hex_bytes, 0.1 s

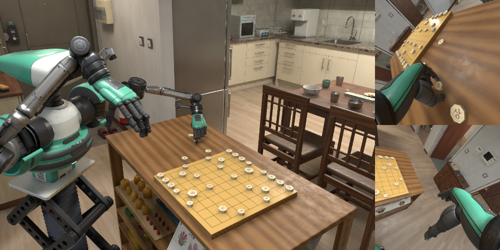R -164 323 740, 0 100 0, 93 0 -37, 96, tips 15 -12 123, 21 106 124, 4 106 125, -13 107 122, -28 104 102. L 33 734 1490, 0 100 -1, -11 2 99, 23, tips 15 -20 124, 15 -73 125, 6 -43 74, -10 -41 66, -22 -40 59. Base. Camera 751, -1 40 92, 100 2 0

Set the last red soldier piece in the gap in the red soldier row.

8008008008008008000008008008008008008008008008008008008008008008008037F9803800800800C747FE7DF8018008257FF800800800800800800800800800800800800
